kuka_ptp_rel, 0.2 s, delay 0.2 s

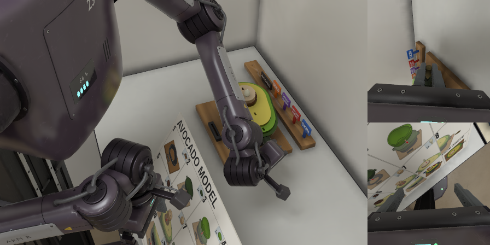R joints -31 8 -28 133 -55 -102 81, 214 -57 198, 9 0 -100, 0 -100 0, 110. L joints 26 37 -75 86 -19 -100 41, 408 298 79, 27 77 -58, -53 -39 -76, 12. Torso joints 856. Base. Camera 448 -454 955, -25 66 -71, 95 31 -5

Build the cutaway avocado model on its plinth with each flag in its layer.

L: PTP_REL {A1 -0.17, A2 0.70, A3 -0.13, A4 0.43, A5 0.05, A6 0.28, A7 0.18}
L: GRIP(0.0)
